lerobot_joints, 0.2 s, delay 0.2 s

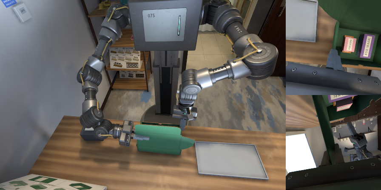R joints 56 22 -65 54 -50 45 24, 605 -47 168, -3 98 -18, -100 -3 0, 10. L joints 85 18 -111 107 -66 -28 -6, 505 118 109, 30 -4 -95, -7 -100 2, 0. Torso joints 847. Base. Camera 948 57 817, -67 -18 -72, -16 98 -10
{"right_j1.pos": 56.1, "right_j2.pos": 22.2, "right_j3.pos": -65.1, "right_j4.pos": 53.6, "right_j5.pos": -50.1, "right_j6.pos": 45.0, "right_j7.pos": 23.9, "right_grip.pos": 9, "left_j1.pos": 84.9, "left_j2.pos": 17.9, "left_j3.pos": -111.0, "left_j4.pos": 107.2, "left_j5.pos": -66.5, "left_j6.pos": -28.4, "left_j7.pos": -6.5, "left_grip.pos": 0, "t1.pos": 847.2, "forward.pos": 0.0, "left.pos": 0.0, "turn_left.pos": 0.0}

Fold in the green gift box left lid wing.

{"right_j1.pos": 56.0, "right_j2.pos": 22.3, "right_j3.pos": -65.1, "right_j4.pos": 53.7, "right_j5.pos": -50.0, "right_j6.pos": 45.1, "right_j7.pos": 23.8, "right_grip.pos": 6, "left_j1.pos": 82.8, "left_j2.pos": 36.0, "left_j3.pos": -110.8, "left_j4.pos": 113.7, "left_j5.pos": -42.1, "left_j6.pos": -33.4, "left_j7.pos": -54.8, "left_grip.pos": 0, "t1.pos": 846.9, "forward.pos": 0.0, "left.pos": 0.0, "turn_left.pos": 0.0}
